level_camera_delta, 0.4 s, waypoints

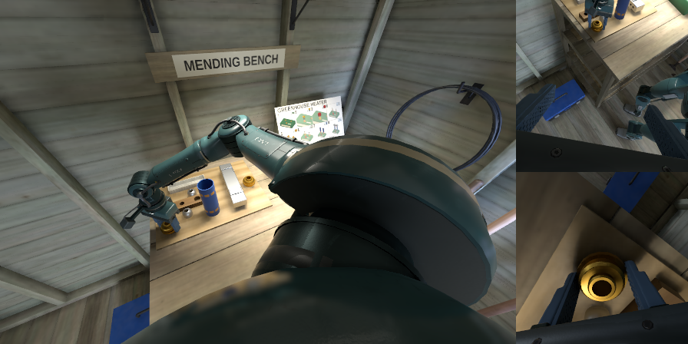R -317 548 335, 0 100 0, -96 0 29, 56. L -425 233 -102, 23 73 65, 93 2 -36, 110. Base. Head -57 41. Camera 578, 0 66 75, 100 0 0

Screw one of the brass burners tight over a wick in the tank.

R527460494500500500491 L500500500
